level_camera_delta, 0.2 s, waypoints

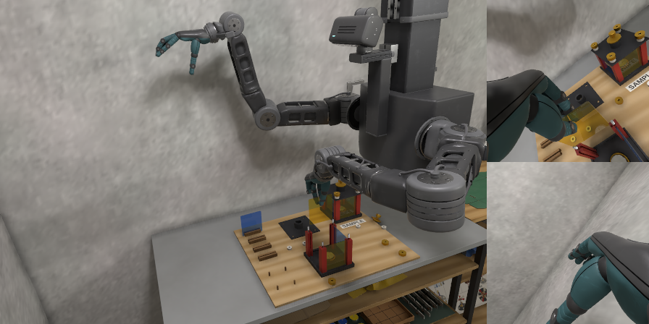R -232 121 1151, -58 80 -13, -78 -59 -19, 96, tips 15 -12 123, 21 106 124, 4 106 125, -13 107 122. L 198 602 1012, -1 100 -1, 25 -1 -97, 0, tips 15 -38 124, 24 -52 125, 7 -51 125, -10 -43 56. Base. Camera 830, -4 39 92, 99 10 0

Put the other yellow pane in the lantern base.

L501504501501497501500t501486495i498507497m499505497r500500500 B500500500
